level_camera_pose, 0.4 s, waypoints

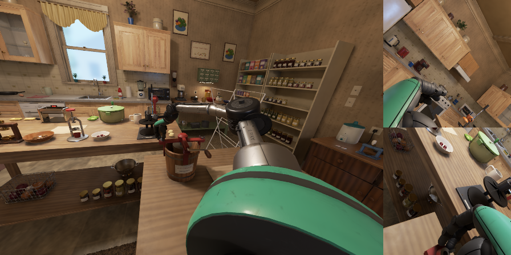R -154 329 668, 4 100 6, -78 -1 63, 16, tips 14 30 124, 23 60 124, 7 63 125, -10 40 61, -21 40 55. L -557 141 -66, -45 -9 89, 85 25 46, 96, tips 15 12 123, 21 -106 124, 4 -106 125, -13 -107 122, -28 -104 102. Base. Head -60 18. Camera 1386, 2 35 94, 100 -7 0
R461582417504600506422499563016t500500500i500500500m500500500r500500500l500500500 L361535233455491589585525546096t500500500i500500500m500500500r500500500l500500500 B500500500 E500500

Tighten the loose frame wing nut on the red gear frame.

R461582417494600500491500600001t502506498m499497499r500500497l500501497 B500499500 E501500
